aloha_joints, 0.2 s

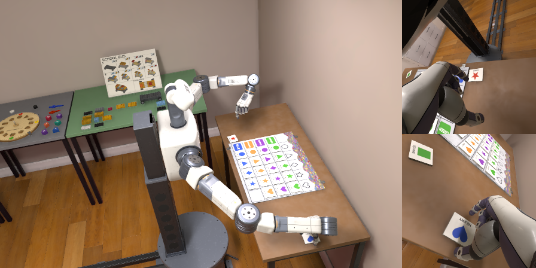R joints 67 59 -70 49 118 -89 -102, 546 -483 27, 0 0 -100, 3 100 0, 50, tips 15 2 124, 15 91 125, 6 44 74, -10 40 66, -21 39 59. L joints 76 63 -73 84 116 -113 -116, 452 382 124, 0 0 -100, 80 59 0, 50, tips 15 -2 125, 15 -91 125, 6 -43 74, -10 -40 66, -21 -39 59. Torso joints 595. Base. Camera 47 -1416 1474, 6 78 -63, 98 -16 -11
[1.324, 1.104, -1.268, 1.467, 2.022, -1.971, -2.027, 0.52, 0.015, -0.002, 0.125, 0.015, -0.091, 0.125, 0.006, -0.043, 0.074, -0.010, -0.040, 0.066, -0.021, -0.039, 0.059, 1.173, 1.025, -1.225, 0.852, 2.051, -1.560, -1.786, 0.52, 0.015, 0.002, 0.124, 0.015, 0.091, 0.125, 0.006, 0.044, 0.074, -0.010, 0.040, 0.066, -0.021, 0.039, 0.059, 0.595, 0.000, 0.000, 0.000]

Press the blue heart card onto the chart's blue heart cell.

[1.324, 1.104, -1.268, 1.467, 2.022, -1.971, -2.027, 0.52, 0.015, -0.003, 0.124, 0.015, -0.091, 0.125, 0.006, -0.043, 0.073, -0.010, -0.040, 0.066, -0.021, -0.039, 0.059, 1.171, 1.028, -1.225, 0.856, 2.052, -1.559, -1.785, 0.52, 0.015, 0.003, 0.124, 0.015, 0.091, 0.125, 0.006, 0.044, 0.074, -0.010, 0.040, 0.066, -0.021, 0.039, 0.059, 0.595, 0.000, 0.000, 0.000]
